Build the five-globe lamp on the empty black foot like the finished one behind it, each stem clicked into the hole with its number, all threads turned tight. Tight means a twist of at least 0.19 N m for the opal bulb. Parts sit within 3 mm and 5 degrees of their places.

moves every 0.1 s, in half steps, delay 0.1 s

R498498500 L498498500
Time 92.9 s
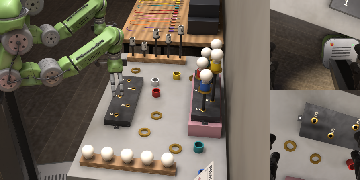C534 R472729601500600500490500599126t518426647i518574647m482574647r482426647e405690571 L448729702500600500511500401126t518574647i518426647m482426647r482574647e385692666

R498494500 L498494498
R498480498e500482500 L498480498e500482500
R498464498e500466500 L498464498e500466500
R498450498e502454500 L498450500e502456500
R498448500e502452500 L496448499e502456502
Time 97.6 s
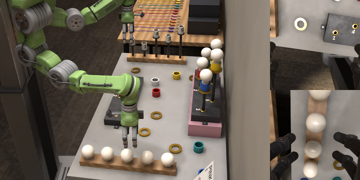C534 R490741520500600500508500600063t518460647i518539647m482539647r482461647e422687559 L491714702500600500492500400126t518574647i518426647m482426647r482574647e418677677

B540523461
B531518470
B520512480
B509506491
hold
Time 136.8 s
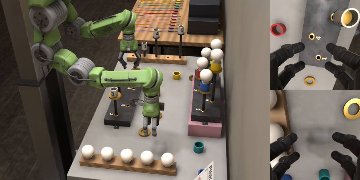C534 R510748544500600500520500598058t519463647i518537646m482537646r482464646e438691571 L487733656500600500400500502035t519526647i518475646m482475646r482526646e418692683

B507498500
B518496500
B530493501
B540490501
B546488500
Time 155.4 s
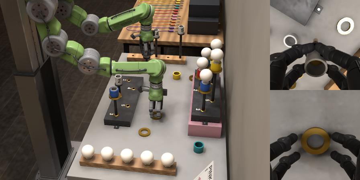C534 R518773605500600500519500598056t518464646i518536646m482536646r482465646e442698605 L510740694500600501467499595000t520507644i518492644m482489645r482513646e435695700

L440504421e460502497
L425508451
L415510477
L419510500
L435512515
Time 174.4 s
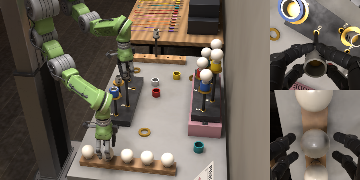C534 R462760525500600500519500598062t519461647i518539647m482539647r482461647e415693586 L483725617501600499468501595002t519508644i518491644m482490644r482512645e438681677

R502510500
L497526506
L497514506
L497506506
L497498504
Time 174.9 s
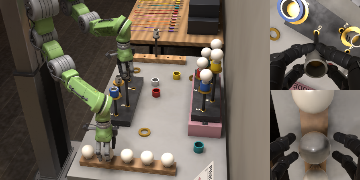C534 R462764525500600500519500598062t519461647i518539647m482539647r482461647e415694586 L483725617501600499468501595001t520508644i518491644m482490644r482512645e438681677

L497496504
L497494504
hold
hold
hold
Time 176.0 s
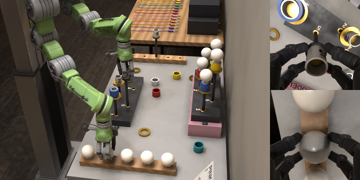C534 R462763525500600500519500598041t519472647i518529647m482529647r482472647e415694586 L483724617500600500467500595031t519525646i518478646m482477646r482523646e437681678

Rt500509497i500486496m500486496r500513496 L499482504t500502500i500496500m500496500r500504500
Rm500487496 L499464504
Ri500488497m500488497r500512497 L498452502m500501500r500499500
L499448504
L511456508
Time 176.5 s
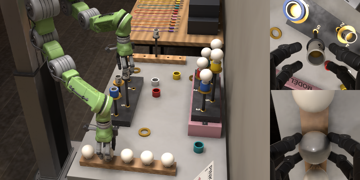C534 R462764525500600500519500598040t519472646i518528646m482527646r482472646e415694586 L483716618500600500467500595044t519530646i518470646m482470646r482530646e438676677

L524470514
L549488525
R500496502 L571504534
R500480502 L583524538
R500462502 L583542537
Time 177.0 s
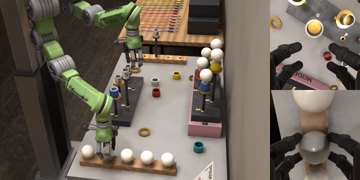C534 R462763525500600500519500598040t519472646i518528646m482527646r482472646e415694586 L495712623500600500467500595044t519530646i518470646m482471646r482530646e443672676

R498448502500496500500 L577554535
R497444506500488500500 L573562535
R502442513500464500500 L569568534
R507442519500434500500 L565572533
R510442522502414500500 L563572537
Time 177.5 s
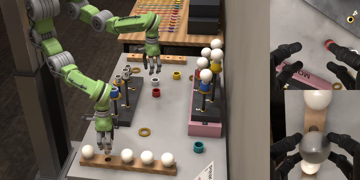C534 R463749527500600499500501600040t519472646i518528646m482527646r482472646e414690587 L516729632499600500467499595044t519530646i518470646m482471646r482530646e454680676

R512446524502402500500 L560572541
R518454525500396500500 L556566542
R522462528500396500500 L550556541
R527474531500398500500 L537538535
R531484534500396500500e510490504 L524524528e507504505
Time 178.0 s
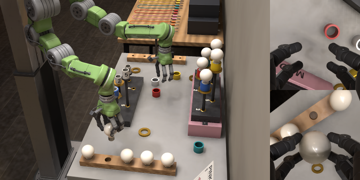C534 R468737533500600500420500560040t519472646i518528646m482527646r482472646e415682589 L532746642499600500467499595044t519530646i518470646m482471646r482530646e463685678

R532492536500396500500 L511512516e505502505
R532496538500398500500e509504506 Le502500500
R531496542500398500500e509504508
R531496544500398498500e509502508
R533492546500402498500e509496508 L498498502
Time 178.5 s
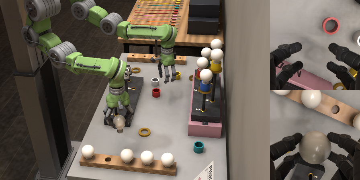C534 R477735543500600500406499467040t519472646i518528646m482527646r482472646e417681591 L534748645500600500468500595044t519530646i518470646m482471646r482530646e465685679

R530492548500412500500e511504506 Le502496500
R525488543500432500500e509502506
R519490534502454500500 Le502506498
R511492518502476498500
R501496506
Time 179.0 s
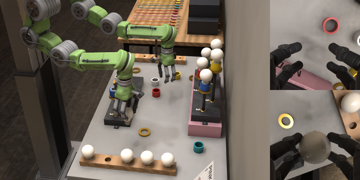C534 R484733554500600500444500417040t519472646i518528646m482527646r482472646e419681593 L534749645500600500468500595044t519530646i518470646m482471646r482530646e465685679

hold
hold
B499500500
B490500500
B475500499
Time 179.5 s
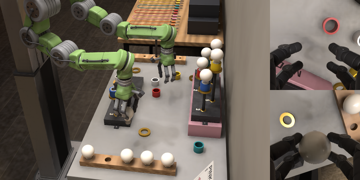C534 R484733554500600500445500417040t519472646i518528646m482527646r482472646e419681594 L534749645500600500468500595044t519530646i518470646m482471646r482530646e465686679

B462499499
B457499499
B462499499
B476500499
hold
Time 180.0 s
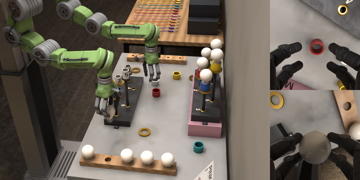C534 R462732557501600500444501417040t519472646i518528646m482527646r482472646e400681597 L513747648501600500468501595044t519530646i518470646m482471646r482530646e446686682

hold
R525510498499500504500
hold
hold
hold
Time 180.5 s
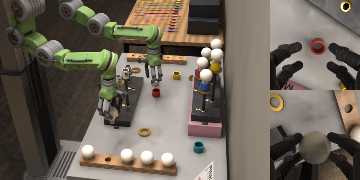C534 R467734557499600500445499417040t519472646i518528646m482527646r482472646e400681597 L517750648499600500468499595044t519530646i518470646m482471646r482530646e446686682

hold
R498498502
hold
hold
R509484520500498500500e503504505 L509512506t500503500i500497500m500496500r500503500e500498500
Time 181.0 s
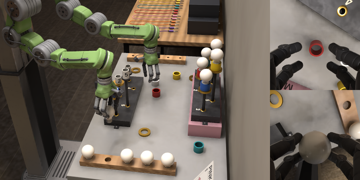C534 R464733557500600500444500417040t519472646i518528646m482527646r482472646e399681597 L514748648500600500468500595044t519530646i518470646m482471646r482530646e445686682

R513464543500494500500e507498507 L510522512e512500502
R521450565500480500500 L517536517r500503500e522504500
R531444578500466500500 L525550519
R538448586500456500500 L524558514
R542452586500452500500 L519558507
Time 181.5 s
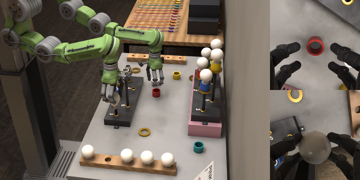C534 R471722571500600499461499408040t519472646i518528646m482527646r482472646e401678599 L520758651499600500468500595049t519532646i518468646m482467646r482532646e449686682

R537458590502454500500 L511546504
R526464588502460500500 L502532502
R503476578502470500500 L496514501
R481488564500482500500 L496502499
R461498550500492500500
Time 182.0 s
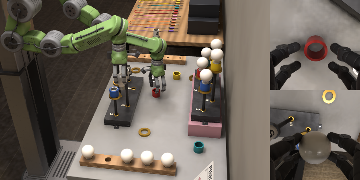C534 R478714594500600499496499400040t519472646i518528646m482527646r482472646e405674604 L522768652500600500468500595049t519533646i518468646m482467646r482533646e453687682

R453504535502498500500
R466512519
R483518507
R493512503
hold
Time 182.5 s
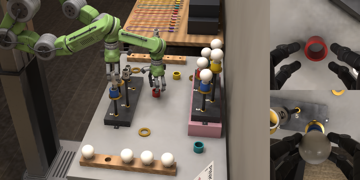C534 R470716600500600500498500400040t519472646i518528646m482527646r482472646e397678607 L522768651500600500468500595049t519533646i518468646m482467646r482533646e453687682

L498498502
hold
hold
hold
R498500500
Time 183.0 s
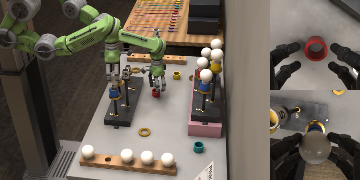C534 R469716600499600500498500400040t519472646i518528646m482527646r482472646e397679607 L522768652500600500468500595049t519533646i518468646m482467646r482533646e453687682

R498500498 L498498500
hold
hold
hold
R491500505 Le509480497
R487504506
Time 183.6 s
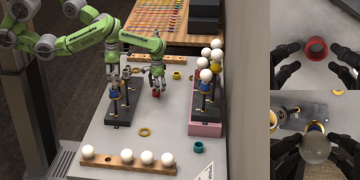C534 R470717600499600500498500400040t519472646i518528646m482527646r482472646e397679606 L522768651500600500468500595049t519533646i518468646m482467646r482533646e453687682

R491506505
R496510501
R498508500
R498508500
R500510502
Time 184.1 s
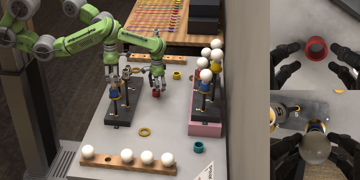C534 R468719601499600500498500400040t519472646i518528646m482527646r482472646e395680607 L522768651500600500468500595049t519533646i518468646m482467646r482533646e454684681

R498514502
R498512502
R498508502
hold
Rt499508498i501487496m501488497r501512497
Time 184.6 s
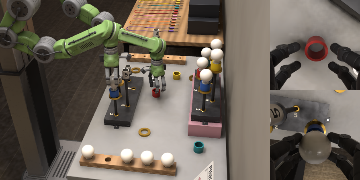C534 R468722601500600500498500400039t519473646i518528646m482527646r482472646e395682607 L522768651500600500468500595049t519533646i518468646m482467646r482533646e453684681

hold
hold
R498502502500528500500
R496502501500558500500
R496502501500584500500i501488497m501488497r501511497e504508499
R498502502500602500500e504502501
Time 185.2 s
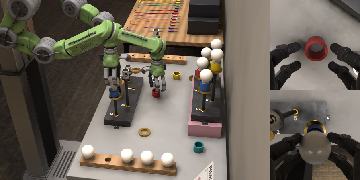C534 R468722601500600500478500403039t518472646i518528646m482527646r482473646e395683607 L522768651500600500468500595049t519533646i518468646m482467646r482533646e454684681

R498502502500610500500e502500500
R496502501500610500500
R496502501500610500500e506504501
R498502502500610502500e502494500 Le504502499
R498502502500610502500
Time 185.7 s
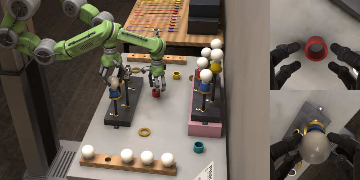C534 R468722601500600500406500466040t518472646i518528646m482527646r482472646e395684607 L522768651500600500468500595049t519533646i518468646m482467646r482533646e454684681

R496502501500610500500e504504501
R496502501500610500500e498500500
R496502501500610500500e502500500
R496502501500610500500e504502501
R496502501500610500500e500500500
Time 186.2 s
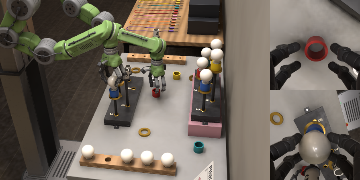C534 R468722601500600500422500563040t518472646i518528646m482527646r482472646e395684607 L522768651500600500468500595049t519533646i518468646m482467646r482533646e453684681

R496502501500610500500e500498500
R496502501502610500500e502500500
R496500501502610500500e504502501
R496500501500610500500e504504501
R496502501500610500500e504502501
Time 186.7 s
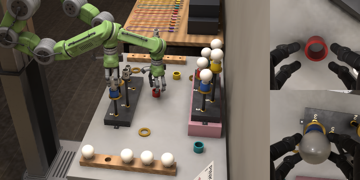C534 R468722601500600500514500599040t518472646i518528646m482527646r482472646e395684607 L522768651500600500468500595049t519533646i518468646m482467646r482533646e453684681

R496500501500610500500e504500501
R496500501500610500500e504500501
R496502501500610500500e502500500
R496500501500610500500e504500501
R496500501500610500500e502500500
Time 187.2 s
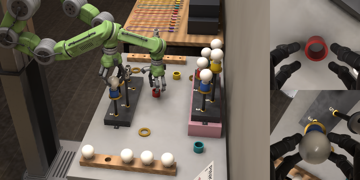C534 R468722600500600499588500548040t518472646i518528646m482527646r482472646e395684607 L522768651500600500468500595049t519533646i518468646m482467646r482533646e453684681

R496500501500610500500e500500500
R496500501500610500500e502502500
R498500502500606500500
R498500502500600498500
R498500502500582498500
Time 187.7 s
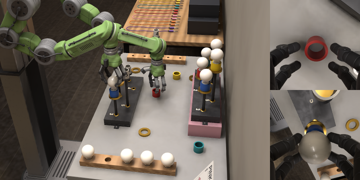C534 R468723600500600500582500442040t518472646i518528646m482527646r482473646e395685607 L522768651500600500468500595049t519533646i518468646m482467646r482533646e453684681

R498500502500560500500
R498500502500532500500
R498500502500510500500
hold
hold
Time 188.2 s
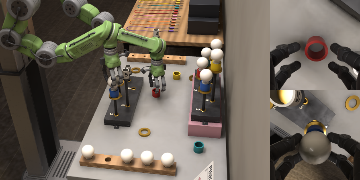C534 R468723600500600500547500412040t518472646i518528646m482527646r482473646e396688607 L522768651500600500468500595049t519533646i518468646m482467646r482533646e453684681

Rt500504499i500494499m500494499r500506499
R498500502500502500500t499500500i500499500m500499500r500501500
Rt500499500i500501500m500501500r500499500
R498500502500500500500t500498500i500501500m500501500r500498500
Ri500501500m500501500r500498500
R498500502500494500500i500501500
R498498502500470500500t500499500
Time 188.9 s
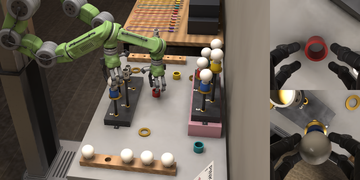C534 R468723601500600500546500411044t518470646i518530646m482530646r482471646e396688607 L522768651500600500468500595049t519533646i518468646m482467646r482533646e453684681

R498498502500444500500e496484501 Le502500498
R498498502500418500500
R498498502500400500500m500501500
R498500502500392500500r500499500
R498498502500390498500m500501500
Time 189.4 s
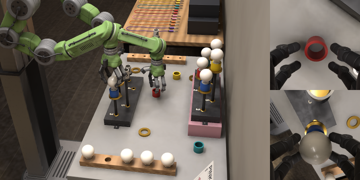C534 R468723601500600500588500452046t518469646i518531646m482530646r482470646e395684607 L522768651500600500468500595049t519533646i518468646m482467646r482533646e453685681

R498498500500390498500
R498498500500392500500e500496500
R498500502500392500500
R498498502500392500500t500499500i500501500e502498500
R498498500500390500500e504500501
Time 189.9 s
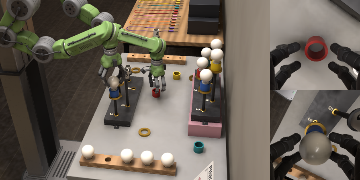C534 R468723601500600500586500550046t518469646i518531646m482531646r482469646e394681607 L522768651500600500468500595049t519533646i518468646m482467646r482533646e453685682

R498500500500390500500e504502499
R498500502500390500500e502500500
R498498502500390500500e502500500
R498498502500392500500e504502501
R498498500500392498500
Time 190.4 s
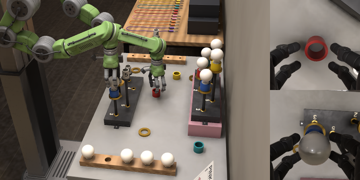C534 R468723601500600501501499600047t518468646i518531646m482531646r482469646e394681607 L522768651500600500468500595049t519533646i518468646m482467646r482533646e453685682

R498498502500390498500e502498500
R498500502500390500500e504504501 Le506492499
R498500502500390500500e506506499
R498498500500392500500e504502501
R498498500500392500500
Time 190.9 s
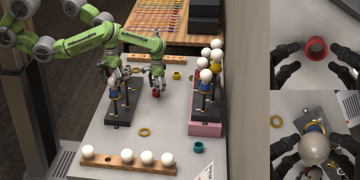C534 R468723601500600501415499553047t518468646i518532646m482531646r482469646e394682607 L522767651500600500468500595049t519533646i518468646m482467646r482533646e453685681

R498498502500390498500e502496500
R498500502500390498500e502504500
R498500502498390500500e504504501
R498498502500392500500e504500501
R498498502500392500500e502504500 Le502496498
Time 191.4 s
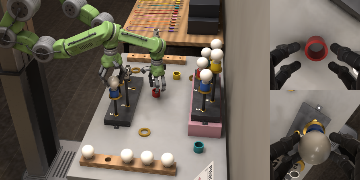C534 R468723601499600500411499454047t518468646i518532646m482531646r482469646e394681607 L522768651500600500468500595049t519533646i518468646m482467646r482533646e453686682

R498498500500394500500
R498500500500400500500e502500500 Le502496498
R498500502500418500500
R498498502500440498500
R498498502500468500500
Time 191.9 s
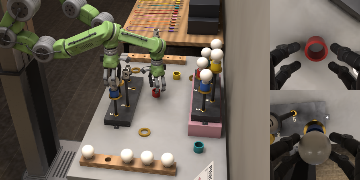C534 R468723601499600499483499401047t518468646i518532646m482531646r482469646e394681607 L522768651500600500468500595049t519533646i518468646m482467646r482533646e453685682

R498498502500490500500
hold
hold
Rt500502500i500498500m500498500r500502500
R498500500500502500500t500505500i500496500m500495500r500504500
hold
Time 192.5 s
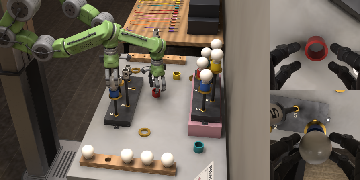C534 R468723601500600500497500400046t518469646i518531646m482530646r482470646e394680607 L522768651500600500468500595049t519533646i518468646m482467646r482533646e453685681

R498498502500500500500t500505500i500496500m500495500r500504500
R498498502t500499500i500501500m500501500r500504500
R498498502500504500500t500501500i500498500m500497500r500502500
R498498502500530500500t500505499i500492499m500492498r500506499
R498500502500560500500t500509497i500487497m500486496r500511497
R498500500500588500500t500510497i500486497m500486496r500513496
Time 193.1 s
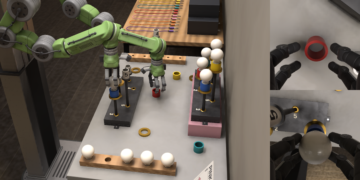C534 R468723601499600500488500401042t518472647i518529646m482527647r482473646e394680607 L522768651500600500468500595049t519533646i518468646m482467646r482533646e453685682

R498498502500606500500t500506498i500491498m500491498r500508498
R498498502500614500500t500507499i500491498m500491498r500509498e504510499
R498498502500616500500t500508498i500489497m500489497r500510497
R498498500500616500500t500509498i500488497m500488497r500512497e502500500
R498498500498616500500e500494500
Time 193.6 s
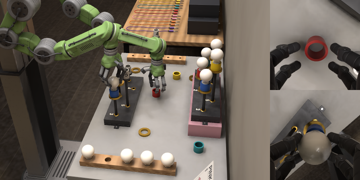C534 R468723601499600501412500453039t518473646i518528646m482526646r482474646e395684607 L522768651500600500468500595049t519533646i518468646m482467646r482533646e453685682

R496498501498616500500e500498500
R496498501500618500500e502502500
R498498500500616500500e504500499
R496498499500616500500e502498498
R496498501500616500500e502498500
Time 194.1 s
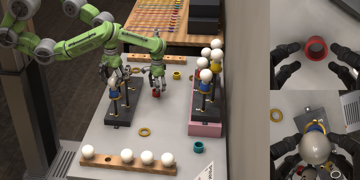C534 R468723601500600500418500557039t518473646i518528646m482525646r482474646e395684607 L522768651500600500468500595049t519533646i518468646m482467646r482533646e453684681

R496500501500618500500e502498500
R496498501500616500500e502498500
R496498501500616500500e502500498
R496500501500616500500e502500498
R496500501500618500500e502500498
